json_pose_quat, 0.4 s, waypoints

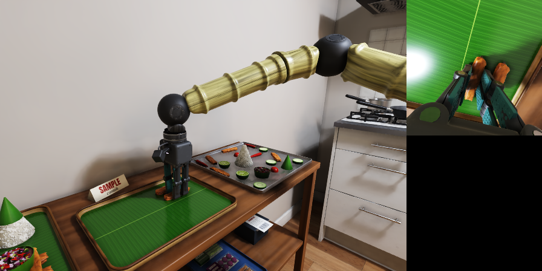R 857 -106 876, 1 -1 -100, 96 -28 1, 21. Camera 490 369 1195, 49 -83 -26, -86 -50 0
{"arm": {"position": [0.857, -0.106, 0.876], "rotation": [0.004, 0.800, 0.599, 0.000], "gripper": 0.021}}

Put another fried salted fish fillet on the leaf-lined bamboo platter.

{"arm": {"position": [0.857, -0.107, 0.876], "gripper": 0.036}}
